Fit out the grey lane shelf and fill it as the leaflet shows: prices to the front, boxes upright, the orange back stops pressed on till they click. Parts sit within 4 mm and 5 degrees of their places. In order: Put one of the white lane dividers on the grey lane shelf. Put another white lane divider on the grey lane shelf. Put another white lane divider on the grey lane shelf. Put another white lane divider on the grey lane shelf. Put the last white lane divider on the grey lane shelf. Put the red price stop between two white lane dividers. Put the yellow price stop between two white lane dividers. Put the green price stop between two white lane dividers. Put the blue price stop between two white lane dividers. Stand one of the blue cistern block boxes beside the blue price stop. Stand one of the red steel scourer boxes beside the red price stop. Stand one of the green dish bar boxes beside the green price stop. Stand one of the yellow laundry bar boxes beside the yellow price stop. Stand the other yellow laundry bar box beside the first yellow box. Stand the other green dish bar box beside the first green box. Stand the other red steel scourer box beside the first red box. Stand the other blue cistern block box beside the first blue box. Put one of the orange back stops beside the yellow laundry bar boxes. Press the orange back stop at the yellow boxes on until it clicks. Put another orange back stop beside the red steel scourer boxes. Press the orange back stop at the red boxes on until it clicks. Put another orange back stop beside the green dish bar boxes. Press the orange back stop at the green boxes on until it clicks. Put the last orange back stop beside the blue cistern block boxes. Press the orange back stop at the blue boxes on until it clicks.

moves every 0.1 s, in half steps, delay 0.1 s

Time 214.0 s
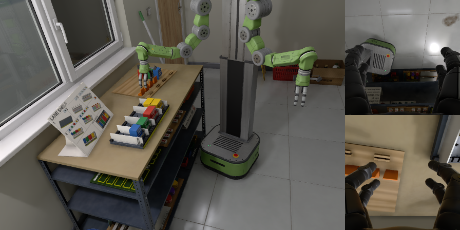C534 R433702674494600501472499404088t518448647i518552647m482552647r482448647e507658696 L663700571500600500461500408126t518574647i518426647m482426647r482574647e626659634

R488504633501496496500
R488504633502496498500
R488504633502496498500
R488502633502496498500
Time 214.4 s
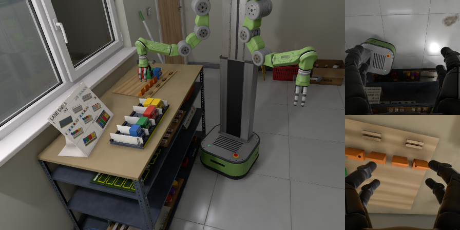C534 R430703701496600501475499403088t519448647i518552647m482552647r482448647e507658705 L663700571500600500461500408126t518574647i518426647m482426647r482574647e626659634

R485502632500496498500
R485502632500496498500
R487502631502496498500
R487502631502494498500
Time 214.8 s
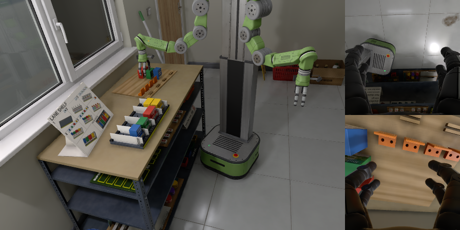C534 R426704728498600499478499402088t519448647i518552647m482552647r482448647e503656714 L663700571500600500461500408126t518574647i518426647m482426647r482574647e626659634

R487502631
R489502629502496500500
R490500619502496500500
R489500605500496500500
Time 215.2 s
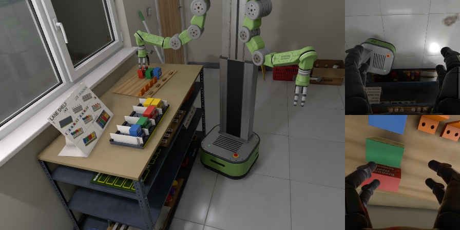C534 R423705755500600499481499402088t519448647i518552647m482552647r482448647e496651725 L663700571500600500461500408126t518574647i518426647m482426647r482574647e626659634

R494500580
R498498553502498500500
R500498524
hold
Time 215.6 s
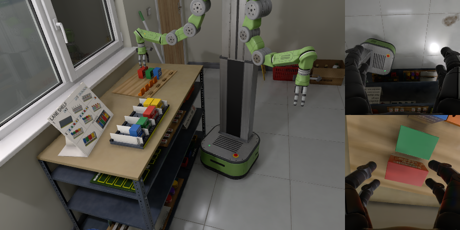C534 R422705770500600499483499401088t519448647i518552647m482552647r482448647e490646734 L663700571500600500461500408126t518574647i518426647m482426647r482574647e626659634

hold
hold
hold
hold
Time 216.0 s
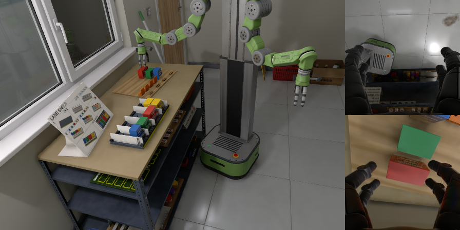C534 R422705770500600500483500401088t519448647i518552647m482552647r482448647e490645735 L663700571500600500461500408126t518574647i518426647m482426647r482574647e626659634

hold
R502498498
hold
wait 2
B502501498
